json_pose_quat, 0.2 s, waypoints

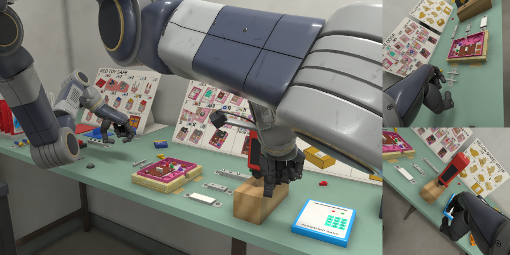R 339 -299 116, 0 0 -100, 99 17 0, 4, tips 18 33 106, 18 61 108, 6 44 74, -10 40 66, -21 39 59. L 476 283 79, 4 -1 -100, -67 75 -3, 12, tips 18 -27 107, 18 -67 108, 6 -43 74, -10 -40 66, -21 -39 59. Base. Camera -266 -518 428, 79 55 -27, 56 -83 -1
{"right": {"position": [0.339, -0.299, 0.116], "rotation": [0.000, 0.644, 0.765, 0.001], "gripper": 0.004, "thumb": [0.018, 0.033, 0.106], "index": [0.018, 0.061, 0.108], "middle": [0.006, 0.044, 0.074], "ring": [-0.010, 0.040, 0.066], "little": [-0.021, 0.039, 0.059]}, "left": {"position": [0.476, 0.283, 0.079], "rotation": [0.019, -0.356, 0.934, -0.011], "gripper": 0.012, "thumb": [0.018, -0.027, 0.107], "index": [0.018, -0.067, 0.108], "middle": [0.006, -0.043, 0.074], "ring": [-0.010, -0.040, 0.066], "little": [-0.021, -0.039, 0.059]}, "base": [0.000, 0.000, 0.000]}

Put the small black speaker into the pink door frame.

{"right": {"thumb": [0.018, 0.032, 0.106], "index": [0.019, 0.061, 0.108], "ring": [-0.010, 0.041, 0.065]}, "left": {"position": [0.447, 0.370, 0.071], "rotation": [0.004, -0.428, 0.904, -0.004], "index": [0.017, -0.066, 0.107], "ring": [-0.010, -0.040, 0.065]}, "base": [0.000, 0.000, 0.001]}
